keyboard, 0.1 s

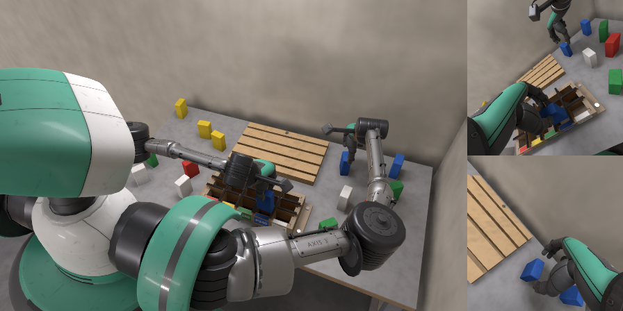R 292 791 721, 0 100 -1, 16 1 99, 57, tips 15 11 124, 24 83 125, 7 83 125, -10 40 66, -22 39 59. L 22 746 551, 1 100 -1, -43 -1 -90, 21, tips 15 -29 124, 24 -64 125, 6 -65 125, -10 -42 56, -22 -42 51. Base. Camera 882, -6 73 68, 100 8 0

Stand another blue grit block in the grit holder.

R> f1 x1 thumb 0 1 0 index 0 -2 0 middle 0 -2 0 L> f1 w1 x15
